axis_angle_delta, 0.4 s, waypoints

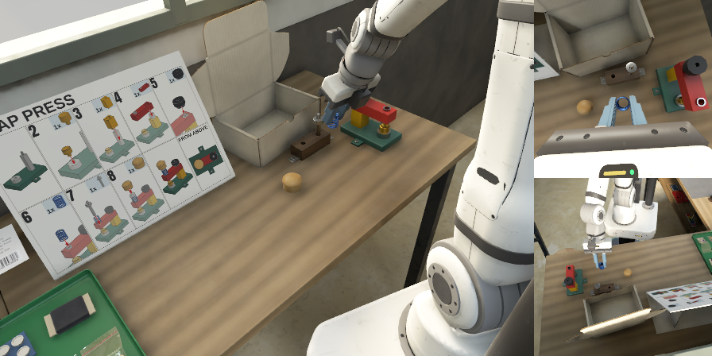R 516 -32 131, 40 10 -91, 22 -98 -1, 23. Camera -126 335 593, 72 -23 -65, -36 -93 -7

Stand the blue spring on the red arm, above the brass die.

position: 1.4 -10.6 0.5; rotation: -0.07 0.01 -1.00 9.2; gripper: 1.2
